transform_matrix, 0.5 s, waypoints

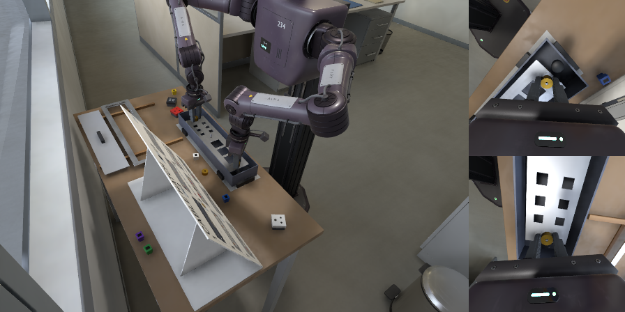R 364 -177 57, 0 -1 -100, 97 23 0, 24. L 362 151 59, 0 0 -100, 76 65 0, 24. Base. Camera 841 774 830, -43 -58 -69, -83 55 6
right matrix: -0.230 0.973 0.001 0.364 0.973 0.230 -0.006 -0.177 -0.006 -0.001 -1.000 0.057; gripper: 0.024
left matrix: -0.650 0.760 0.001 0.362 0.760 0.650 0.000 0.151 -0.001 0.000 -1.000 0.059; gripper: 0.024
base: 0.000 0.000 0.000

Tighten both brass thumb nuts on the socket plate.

right matrix: 0.171 0.985 -0.003 0.364 0.985 -0.171 -0.005 -0.178 -0.006 -0.002 -1.000 0.057; gripper: 0.018
left matrix: -0.278 0.960 0.000 0.362 0.960 0.278 -0.001 0.152 -0.001 -0.001 -1.000 0.058; gripper: 0.018
